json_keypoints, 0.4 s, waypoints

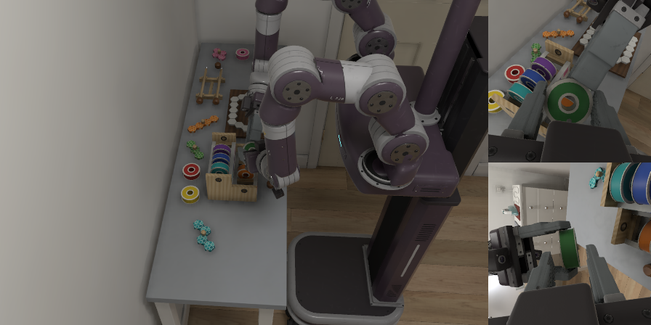R 378 9 208, 10 87 -48, 26 -49 -83, 40. L 378 44 199, 35 -78 -52, -93 -37 -6, 55. Base. Camera 351 891 1106, 4 -66 -75, -100 -6 0
{"right": {"points": [365.5, -95.9, 265.4, 370.1, 23.3, 232.5, 386.0, -6.2, 182.6]}, "left": {"points": [337.0, 137.6, 262.0, 343.8, 30.4, 196.7, 413.2, 58.2, 201.2]}, "base": [0.0, 0.0, 0.000]}

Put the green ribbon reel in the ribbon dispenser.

{"right": {"points": [366.3, -78.5, 254.6, 376.5, 30.9, 205.3, 381.9, 21.0, 188.6]}, "left": {"points": [336.7, 137.2, 262.3, 348.3, 32.1, 197.1, 408.2, 56.0, 201.2]}, "base": [0.0, -0.1, 0.000]}
